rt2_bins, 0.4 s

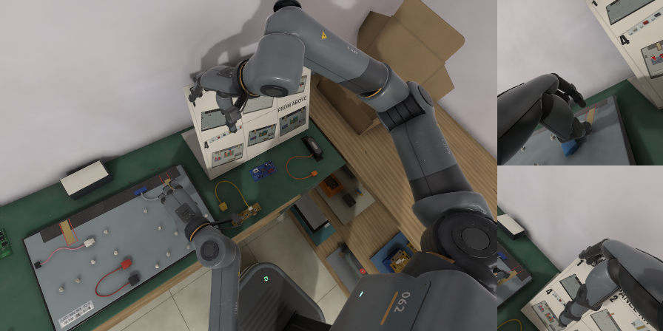R 602 -146 275, 0 0 -100, 100 0 0, 96, tips 17 -13 122, 29 106 124, 6 107 125, -18 107 121. L 584 2 41, 59 -13 -80, -80 -2 -59, 15, tips 17 -25 123, 25 -68 125, 6 -44 75, -13 -40 67. Base. Camera 367 117 733, 17 -43 -89, -72 -67 18

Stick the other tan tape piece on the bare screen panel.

0 128 128 128 128 128 128 0 128 128 128 128 128 128 128 128 128 128 128 128 133 128 128 128 128 128 206 128 128 128 128 128 128 128 128 128 128 128 128 128 128 128
